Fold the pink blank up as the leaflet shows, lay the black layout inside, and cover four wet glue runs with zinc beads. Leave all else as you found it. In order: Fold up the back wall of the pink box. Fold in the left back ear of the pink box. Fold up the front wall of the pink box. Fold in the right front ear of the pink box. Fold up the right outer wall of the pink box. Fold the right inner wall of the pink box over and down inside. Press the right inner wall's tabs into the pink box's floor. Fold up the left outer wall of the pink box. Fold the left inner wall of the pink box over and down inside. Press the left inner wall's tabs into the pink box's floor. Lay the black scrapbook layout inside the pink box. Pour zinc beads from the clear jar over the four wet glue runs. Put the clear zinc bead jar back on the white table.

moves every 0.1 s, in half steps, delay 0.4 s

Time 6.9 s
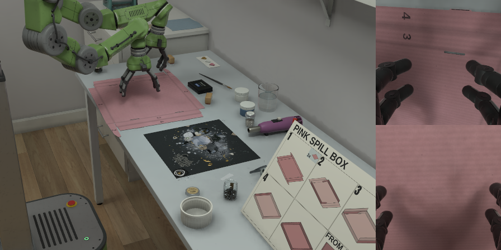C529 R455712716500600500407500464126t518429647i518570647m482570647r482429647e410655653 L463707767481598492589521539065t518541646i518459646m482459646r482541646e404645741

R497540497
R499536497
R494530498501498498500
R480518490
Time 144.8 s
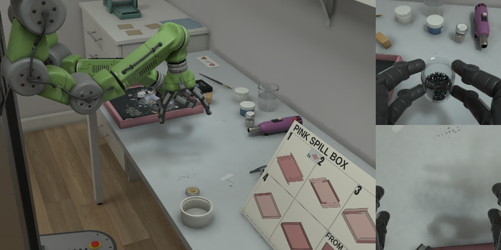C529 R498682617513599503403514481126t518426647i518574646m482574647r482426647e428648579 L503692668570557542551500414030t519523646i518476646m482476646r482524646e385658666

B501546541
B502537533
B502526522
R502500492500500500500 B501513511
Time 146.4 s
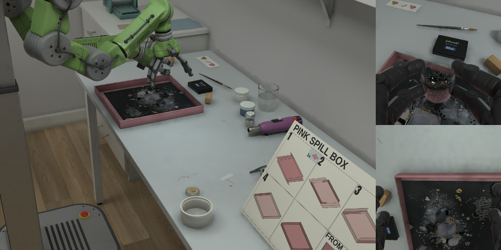C529 R486682678513599505409514461126t518426647i518574646m482574647r482426647e426648625 L479692728560557556569499427030t519523646i518476646m482476646r482524646e365658700

L502518507476496524500
L502520507474496526500
L502520507474496526500
L502520507474494526500
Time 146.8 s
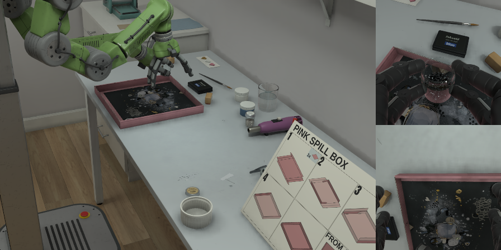C529 R486682677513599505409514461126t518426647i518574646m482574647r482426647e426648625 L480694728554566552570499428030t519523646i518476646m482476646r482524646e369657700

L504518507474494525500
L504518507474494526500
L504518507474496526500
L502520507474496524500
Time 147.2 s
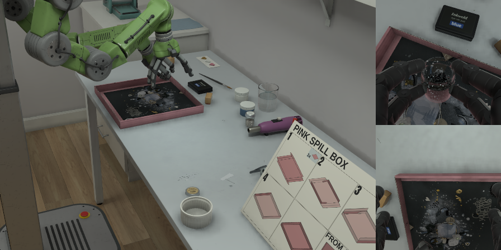C529 R486682677513599505409514461126t518426647i518574646m482574647r482426647e426648625 L480699730539583540572499431030t519523646i518476646m482476646r482524646e379655700

L502520507474494524500
L504520507472494523500
L504520507472494525500
L505520506472494523500
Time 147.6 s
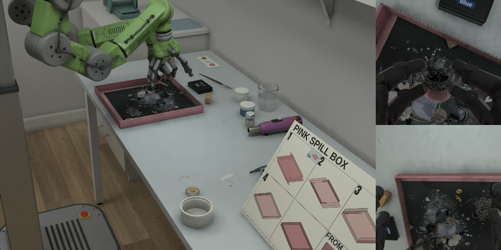C529 R486682677513599505409514461126t518426647i518574646m482574647r482426647e426648625 L481704731521595523575499434030t519523646i518476646m482476646r482523646e391652703

L505518506472494523500
L505518506472494523500
L507516506473494521500
L505512506478494516500
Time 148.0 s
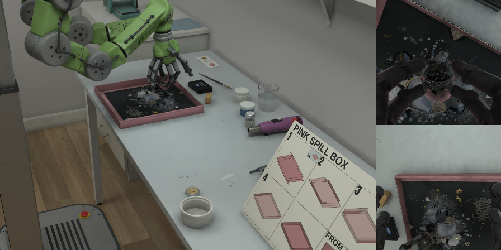C529 R486682677513599505409514461126t518426647i518574646m482574647r482426647e426648625 L481709732504600504578500437030t519523646i518476646m482476646r482523646e405647709

L501508504484496512500
L499504502490498505500
hold
hold
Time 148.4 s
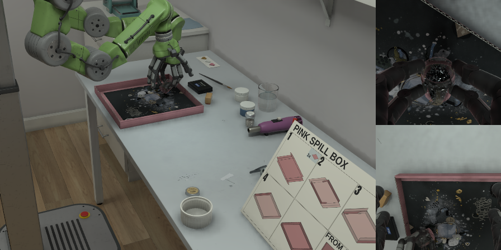C529 R486682678513599505409514461126t518426647i518574646m482574647r482426647e426648625 L482714733487598483581501441030t519523646i518476646m482476646r482523646e417641716

hold
hold
hold
hold
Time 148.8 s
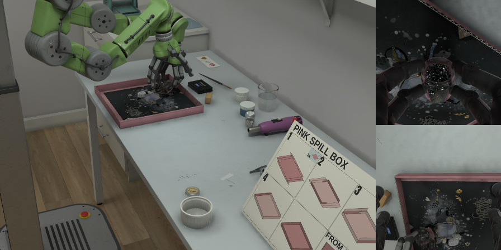C529 R486681677513599505409514461126t518426647i518574646m482574647r482426647e426648625 L482714733486597480581500442030t519523646i518476646m482476646r482523646e420640718

hold
hold
hold
L495498503494500505500
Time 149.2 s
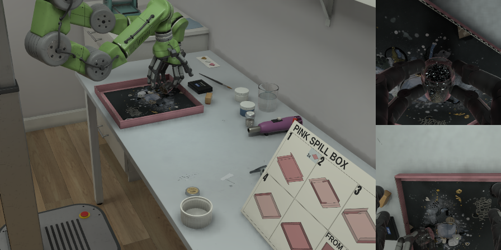C529 R486682678513599505409514461126t518426647i518574646m482574647r482426647e426648625 L482714733486597480581500441030t519523646i518476646m482476646r482523646e420640718

L494498507489500509500
L498500508487500509500
L498500506489500507500
L496498501494500505500
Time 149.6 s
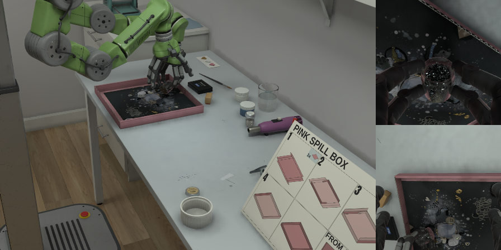C529 R486681677513599505409514461126t518426647i518574646m482574647r482426647e426648625 L482714733485597479581500441030t519523646i518476646m482476646r482523646e421639719

L493496496497500503500
L490498493498500501500
L490498493
L492498493
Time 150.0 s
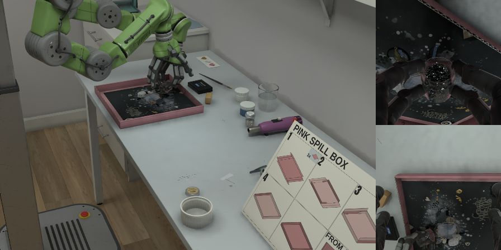C529 R486682678513599505409514461126t518426647i518574646m482574647r482426647e426648625 L482714734479594472581500441030t519523646i518476646m482476646r482523646e425636723

L492498493498500501500
L492498493
L491498495498500501500
L491498495499500502500
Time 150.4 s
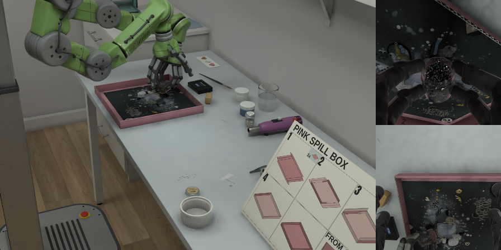C529 R486681677513599505409514461126t518426647i518574646m482574647r482426647e426648625 L480714733479593471581500441030t519523646i518476646m482476646r482523646e424636722

L492498493499500502500
L492498493498500501500
L492496493498500501500
L491498495
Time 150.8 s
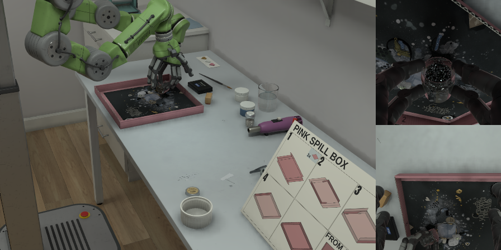C529 R486682678513599505409514461126t518426647i518574646m482574647r482426647e426648625 L478714732478592469581500441030t519523646i518476646m482476646r482523646e423637722

L490498493498500501500
L490498493498500501500
hold
L498498499499500502500
